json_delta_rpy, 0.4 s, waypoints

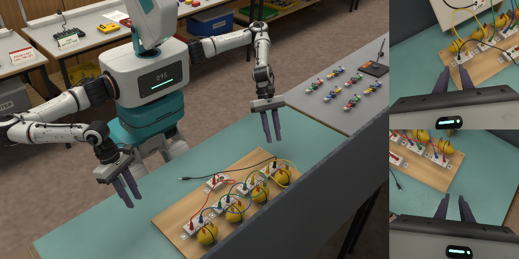R 431 -334 148, 36 12 -93, 35 -94 1, 30. L 509 268 122, 55 -22 -81, -37 -93 0, 30. Base. Camera 1144 -640 1035, -61 49 -63, 64 77 -2

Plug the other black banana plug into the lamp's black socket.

{"right": {"position": {"x": -26.3, "y": 108.3, "z": -11.9}, "rotation": {"roll": -7.4, "pitch": 20.0, "yaw": 13.7}}, "left": {"position": {"x": -41.5, "y": 101.1, "z": 26.6}, "rotation": {"roll": 0.4, "pitch": 1.1, "yaw": 8.4}}, "base": {"forward": -0.7, "left": 0.0, "turn_left": 0.0}}
